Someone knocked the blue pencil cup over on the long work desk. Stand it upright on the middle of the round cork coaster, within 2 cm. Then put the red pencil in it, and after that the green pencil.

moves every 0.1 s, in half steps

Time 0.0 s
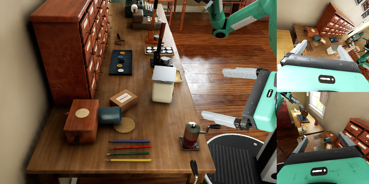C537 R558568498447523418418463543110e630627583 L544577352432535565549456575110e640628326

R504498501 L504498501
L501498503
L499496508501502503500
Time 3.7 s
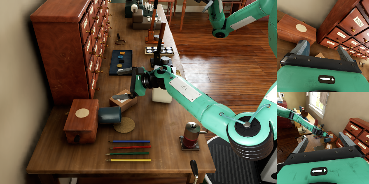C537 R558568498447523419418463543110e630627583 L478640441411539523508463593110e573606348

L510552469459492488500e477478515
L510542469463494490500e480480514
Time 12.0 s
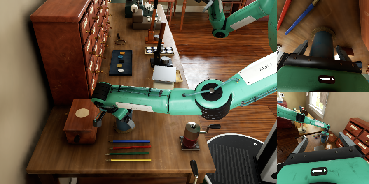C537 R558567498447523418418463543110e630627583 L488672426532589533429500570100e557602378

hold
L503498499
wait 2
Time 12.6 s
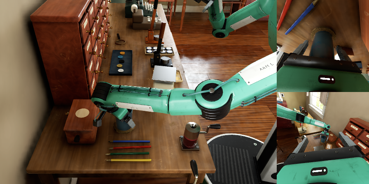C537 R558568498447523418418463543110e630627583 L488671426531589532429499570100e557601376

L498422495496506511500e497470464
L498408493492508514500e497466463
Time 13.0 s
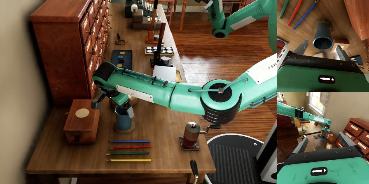C537 R558568498447523418418463543110e630627583 L487654424522594525434495575100e557594366

L515458474486514529500
L521488469486516529500
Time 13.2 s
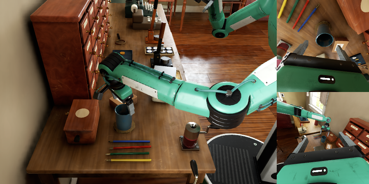C537 R558567498447523418418463543110e630627583 L488648421512597519439492578100e559592359

L525504469486516529500
L523508468486516531500
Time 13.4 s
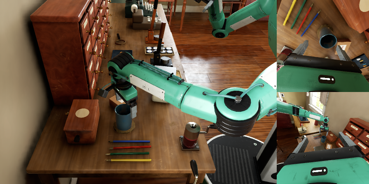C537 R558568498447523418418463543110e630627583 L491649418503599514445490583100e563592352

L523510468486516531500
L524514471486516529460
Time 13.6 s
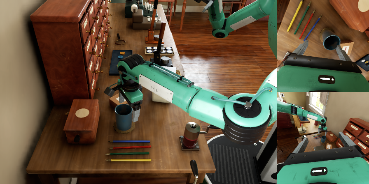C537 R558568498447523418418463543110e630627583 L493650414491599509451488586100e566592346

L522516470485516528460
L522518470484516530460
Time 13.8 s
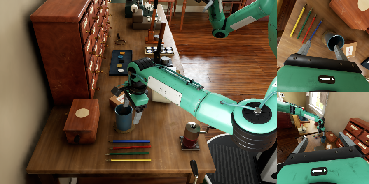C537 R558567498447523418418463543110e630627583 L495652411481598504458488590073e570591341

L522520470486516531460
L524524471486516531464
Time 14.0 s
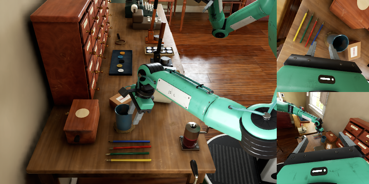C537 R558568498447523418418463543110e630627583 L497655408470595500465489593034e574591337

L522528470486516531500
L522528470486516531500
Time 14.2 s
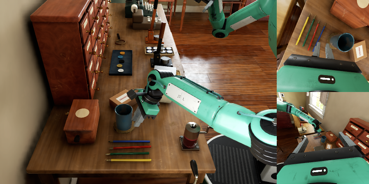C537 R558567498447523418418463543110e630627583 L500658405459591497472490595019e578592333

L522528472486516531500
L524532473484516530500
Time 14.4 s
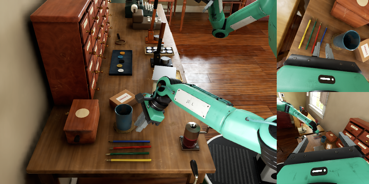C537 R558568498447523418418463543110e630627583 L502661401448586495479492597019e582593329

L524530473485514528500
L520528476487514527500
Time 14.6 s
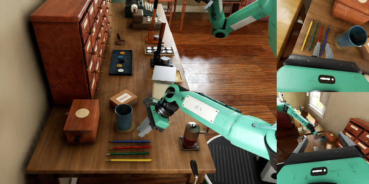C537 R558568498447523418418463543110e630627583 L504665399439579494485496599019e585594326

L516520481491512522500
L513514488494508515500
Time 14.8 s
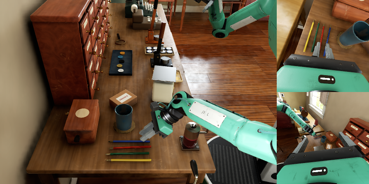C537 R558568498447523418418463543110e630627583 L506667396432573494490499599019e588594324

L508504495497504507500
hold
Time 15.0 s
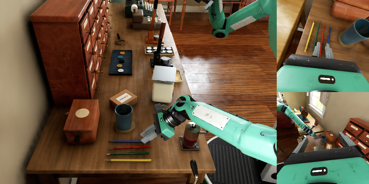C537 R558567498447523418418463543110e630627583 L507668396430571495492499600019e589595324

hold
hold
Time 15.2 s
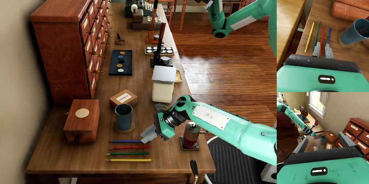C537 R558568498447523418418463543110e630627583 L507668396430571495492500600019e590595324

L488508497499500502500
L477520498499500504500
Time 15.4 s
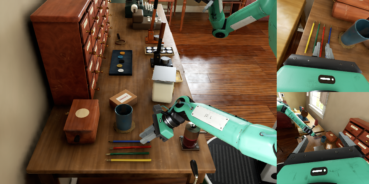C537 R558567498447523418418463543110e630627583 L505670395429571494492500600019e589595324

L471528497499500504500
L473528498499500504500
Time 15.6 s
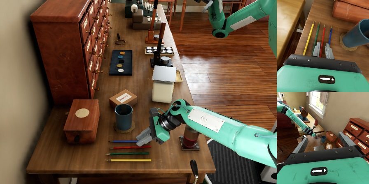C537 R558568498447523419418463543110e630627583 L502673395429570494492500600019e588597326

L482526497
L494522500
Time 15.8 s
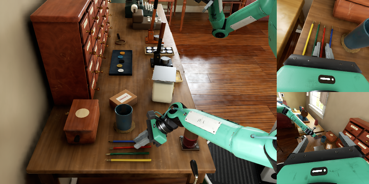C537 R558568498447523418418463543110e630627583 L500676395428569494492501600019e587599327

L500518500
L502514501
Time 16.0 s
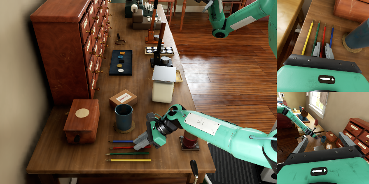C537 R558567498447523418418463543110e630627583 L500678395428569494492500600019e587600328

L502508501
L502502501
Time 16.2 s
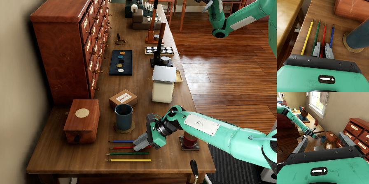C537 R558568498447523419418463543110e630627583 L500679395428569494492500600019e587601329

hold
L502498501500500500481
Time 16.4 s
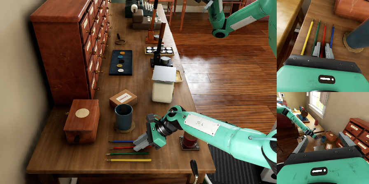C537 R558568498447523419418463543110e630627583 L500679395428569494492500600019e587601329

hold
hold
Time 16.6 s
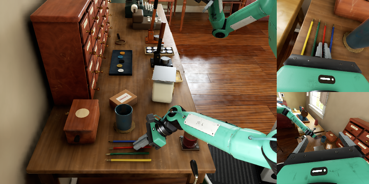C537 R558568498447523418418463543110e630627583 L500679395428569494492500600006e587601329

hold
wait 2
L504478500501498496500
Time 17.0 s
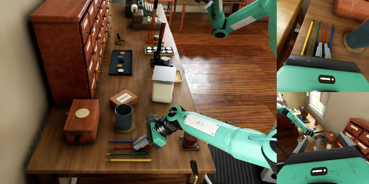C537 R558568498447523418418463543110e630627583 L500679395428569494492500600006e587601329

L504456501502498490500
L502432507504496480500
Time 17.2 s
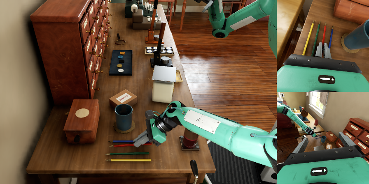C537 R558568498447523418418463543110e630627583 L500673395432573494491500600006e587598327

L503416514506494472500
L501412526508494469500
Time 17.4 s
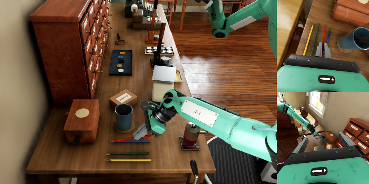C537 R558567498447523418418463543110e630627583 L500664396440580494488498599006e585594327

L498416533507494466500e457462522
L495422539508492464500
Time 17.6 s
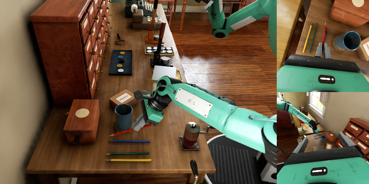C537 R558567498447523419418463543110e630627583 L499655400451587495485497599006e581589328

L495424541508492464500
L497428542508492464500
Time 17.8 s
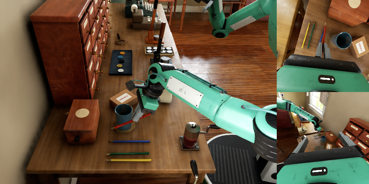C537 R558568498447523418418463543110e630627583 L499648405463593496482497598006e576587332

L498430542507492466500
L498434542507494466500
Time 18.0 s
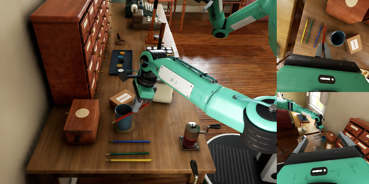C537 R558568498447523418418463543110e630627583 L498640409476597498479497598006e571585336

L496440543508494464500
L495446545509492465500
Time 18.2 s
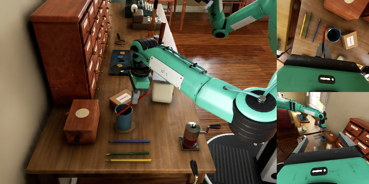C537 R558567498447523419418463543110e630627583 L497634414489599501476497597006e566583342

L497454546509492467500
L497464546507492466500
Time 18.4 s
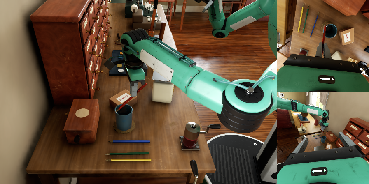C537 R558568498447523419418463543110e630627583 L497630419502600504472497596006e562582348

L494472547507494466500
L494482547506494468500
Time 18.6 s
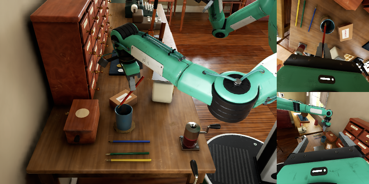C537 R558568498447523419418463543110e630627583 L496627424514599506470498595006e557581356

L495490545507494471500
L497494535504494478500
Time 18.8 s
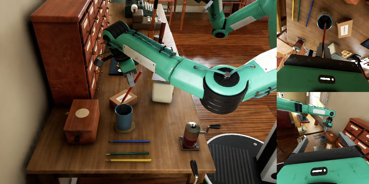C537 R558568498447523419418463543110e630627583 L495627429525596509468499595006e554581363

L499496523503496486500
L502496511
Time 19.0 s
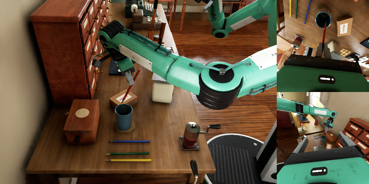C537 R558568498447523418418463543110e630627583 L495626431529595510466500594006e553581367

L503496503501500498500
L503498499
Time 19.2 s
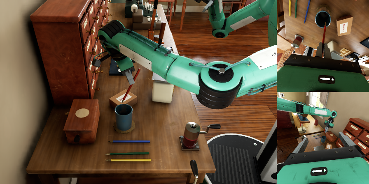C537 R558567498447523418418463543110e630627583 L495626431529595510467500594006e552581368

hold
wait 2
L501500498
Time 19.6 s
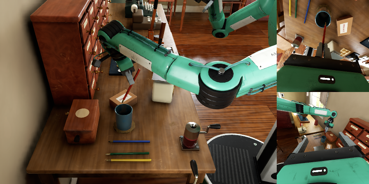C537 R558568498447523418418463543110e630627583 L495626431529595510467500594006e552581368

hold
hold
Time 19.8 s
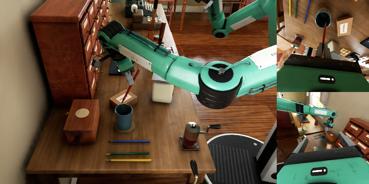C537 R558568498447523418418463543110e630627583 L495627431529595510466500594006e552582368

L503498499
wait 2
L498518499
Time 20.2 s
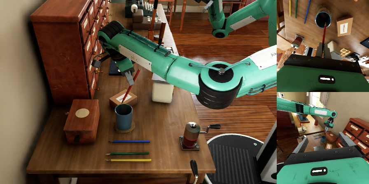C537 R558568498447523418418463543110e630627583 L495627431529595510466500594006e552582368

L496540499
L493560495e498520516
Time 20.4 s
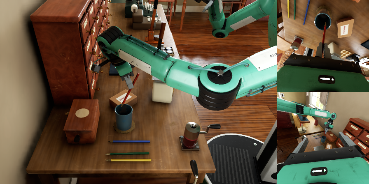C537 R558568498447523418418463543110e630627583 L494633431529595510467500594006e553583368

L490572494500500500500e499520519
L491576494
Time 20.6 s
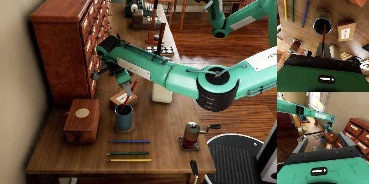C537 R558567498447523418418463543110e630627583 L493641430530595510467500594006e553585370

L493568495500500500500
L493552495
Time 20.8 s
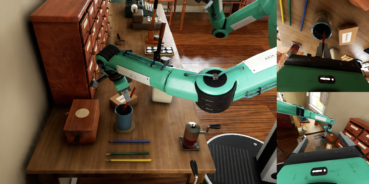C537 R558568498447523418418463543110e630627583 L492648429530595510467500594006e553588372

L497536497
L498526499
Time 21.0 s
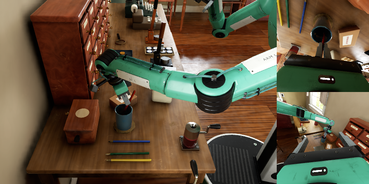C537 R558568498447523418418463543110e630627583 L491652429530595510467500594006e553590373

L498520499500500500510
L501510498500500500509
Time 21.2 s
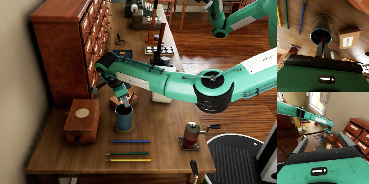C537 R558568498447523418418463543110e630627583 L491654429530595510467500594015e553591374

L503502499
hold
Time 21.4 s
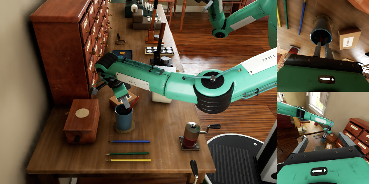C537 R558568498447523418418463543110e630627583 L491654429530595510467500594015e553591374

hold
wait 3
L502496501
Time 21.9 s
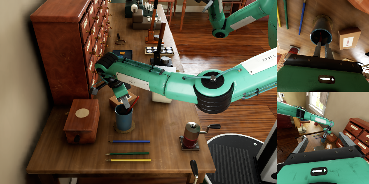C537 R558568498447523418418463543110e630627583 L491654429530595510467500594015e553591374

hold
L502496501
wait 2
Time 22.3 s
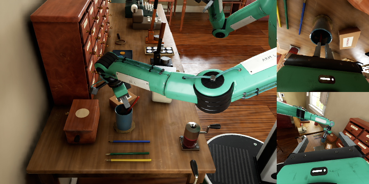C537 R558568498447523418418463543110e630627583 L491654429530595510467500594015e553591374

L496478499
L489458496499500502500
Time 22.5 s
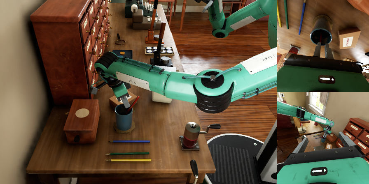C537 R558568498447523418418463543110e630627583 L490653429530595510467500594015e553591374

L485440488497502507500
L488438476496504516500
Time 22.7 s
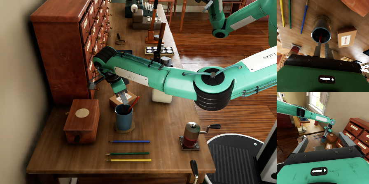C537 R558568498447523418418463543110e630627583 L488647428528596509467500594015e552588373

L499460463494506526500
R503498499 L513492456494506532500e526492422
